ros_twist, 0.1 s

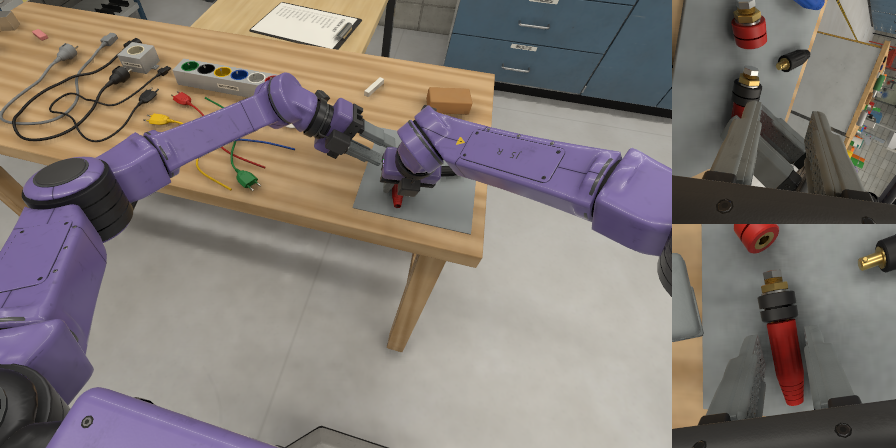R 625 38 23, 37 16 -92, 20 -98 -8, 33. L 654 83 80, 20 -84 -50, 12 -49 87, 36. Camera 120 20 576, 56 16 -81, 28 -96 0

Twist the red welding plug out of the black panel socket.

right_twist: {linear: {x: -0.004, y: -0.005, z: -0.015}, angular: {x: 0.00, y: 0.00, z: 0.00}}
right_gripper: {position: 0.033}
left_twist: {linear: {x: 0.000, y: 0.000, z: 0.000}, angular: {x: 0.00, y: 0.00, z: 0.00}}
left_gripper: {position: 0.036}
